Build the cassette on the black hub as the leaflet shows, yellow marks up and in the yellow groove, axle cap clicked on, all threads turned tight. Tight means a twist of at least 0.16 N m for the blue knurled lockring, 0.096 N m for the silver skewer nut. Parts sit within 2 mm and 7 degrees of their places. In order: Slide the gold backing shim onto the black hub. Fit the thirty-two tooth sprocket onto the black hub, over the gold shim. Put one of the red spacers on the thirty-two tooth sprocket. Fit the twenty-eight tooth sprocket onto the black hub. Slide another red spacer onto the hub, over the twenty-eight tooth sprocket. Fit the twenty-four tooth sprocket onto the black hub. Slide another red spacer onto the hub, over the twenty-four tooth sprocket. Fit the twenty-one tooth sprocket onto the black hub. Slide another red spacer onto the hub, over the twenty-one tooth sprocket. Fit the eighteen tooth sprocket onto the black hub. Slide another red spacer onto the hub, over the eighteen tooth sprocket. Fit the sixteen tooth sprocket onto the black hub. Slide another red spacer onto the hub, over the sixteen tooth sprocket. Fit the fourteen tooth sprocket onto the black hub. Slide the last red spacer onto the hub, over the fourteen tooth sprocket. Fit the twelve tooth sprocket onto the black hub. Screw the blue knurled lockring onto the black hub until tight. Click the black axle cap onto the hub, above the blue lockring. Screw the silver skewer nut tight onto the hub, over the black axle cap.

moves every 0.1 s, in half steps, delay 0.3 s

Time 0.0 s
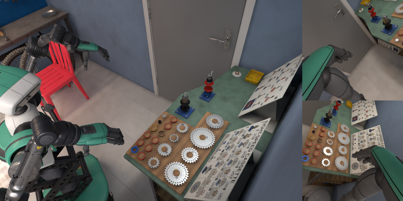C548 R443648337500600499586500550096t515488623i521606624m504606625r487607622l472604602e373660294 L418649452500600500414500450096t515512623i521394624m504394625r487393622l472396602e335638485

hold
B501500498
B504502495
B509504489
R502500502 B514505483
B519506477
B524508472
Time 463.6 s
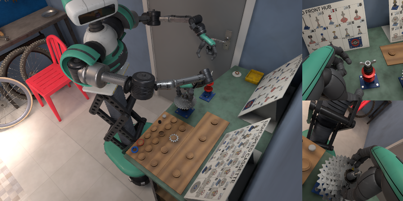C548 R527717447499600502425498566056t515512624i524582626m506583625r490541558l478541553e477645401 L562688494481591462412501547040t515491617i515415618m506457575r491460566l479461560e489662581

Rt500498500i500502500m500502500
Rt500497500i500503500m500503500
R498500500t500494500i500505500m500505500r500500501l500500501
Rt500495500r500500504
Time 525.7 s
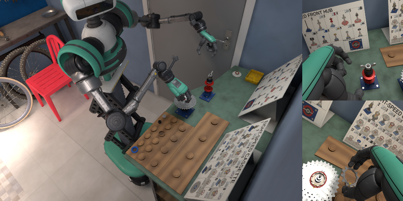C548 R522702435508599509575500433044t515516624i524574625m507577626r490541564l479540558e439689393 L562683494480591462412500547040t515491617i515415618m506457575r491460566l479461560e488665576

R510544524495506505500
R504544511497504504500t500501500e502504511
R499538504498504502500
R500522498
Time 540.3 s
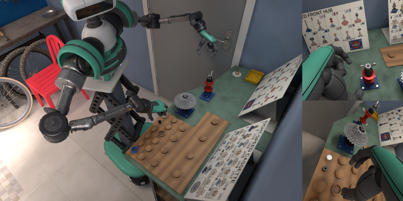C548 R486712412500600501577499563054t515512624i523581626m506581626r490540566l478540559e397644355 L562683494480591462412500547040t515491617i515415618m506457575r491460566l479461560e488665576

R468502472500460500500
R468502472500460500500
R468500474500460502500
R468500472500462502500
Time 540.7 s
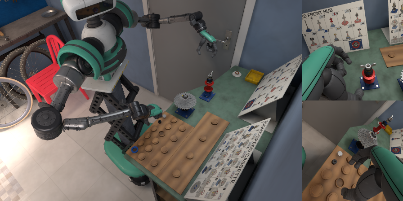C548 R479712406500600501557499582054t515512624i523581626m506581626r490540566l478540559e394637355 L562683494480591462412500547040t515491617i515415618m506457575r491460566l479461560e488665576

R468500472502462500500
R468500472502460500500
R470500475500460500500
R472502475500462500500
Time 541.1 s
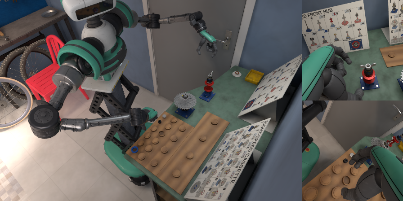C548 R472712401499600501532499595054t515512624i523581626m506581626r490540566l478540559e394635355 L562683494480591462412500547040t515491617i515415618m506457575r491460566l479461560e488665576

R473504477500462500500
R475506480500460502500
R479506480498460502500
R481508483498462500500
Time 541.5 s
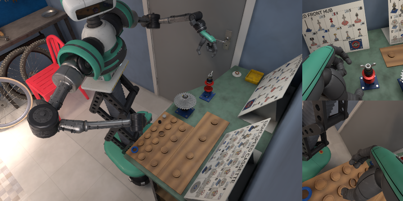C548 R466712396500600502504498600054t515512624i523581626m506581626r490540566l478540559e393634355 L562683494480591462412500547040t515491617i515415618m506457575r491460566l479461560e488665576

R480508485500462500500
R480510485500462500500
R484512485500462500500
R484514485500460502500
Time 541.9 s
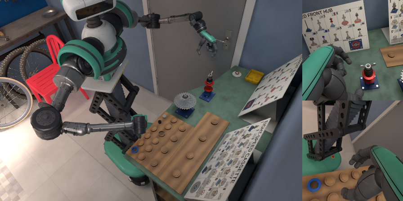C548 R461713391499600502477498597054t515512624i523581626m506581626r490540566l478540559e395638355 L562683494480591462412500547040t515491617i515415618m506457575r491460566l479461560e488665576

R482516487500460502500
R482520485500462500500
R482526485498462500500
R484530487498462500500
